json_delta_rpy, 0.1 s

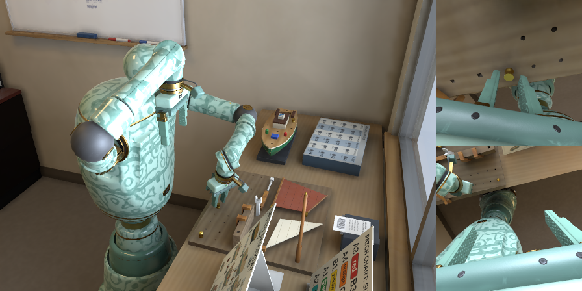R 303 -200 1278, 0 0 -100, 0 -100 0, 110. L 357 13 888, -20 11 -97, -51 -86 0, 30. Base. Camera 745 -1089 1800, -29 82 -50, 94 33 -1

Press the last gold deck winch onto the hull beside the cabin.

{"left": {"position": {"x": -0.7, "y": 1.1, "z": -3.8}}}
